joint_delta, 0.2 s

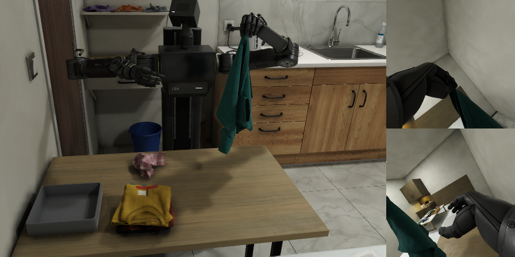R joints 93 79 -79 128 53 -16 117, 504 -165 1135, 28 94 -19, 94 -24 23, 45, tips 13 11 105, 18 68 105, 3 68 105, -10 69 103, -23 70 92. L joints 111 51 -70 109 48 -49 57, 569 118 1292, 77 -34 -54, -51 19 -84, 0, tips 9 -46 100, 20 -45 105, 2 -51 107, -10 -42 102, -23 -44 92. Torso joints 608. Base. Camera 1717 -257 1489, -89 16 -42, 17 99 2

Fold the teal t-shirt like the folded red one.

R469503517514453473578499t500500500i500500500m500499500r500500500l500500500 L516488492496504460493501t507483489i496514493m502512493r500500500l500500500 B500500500
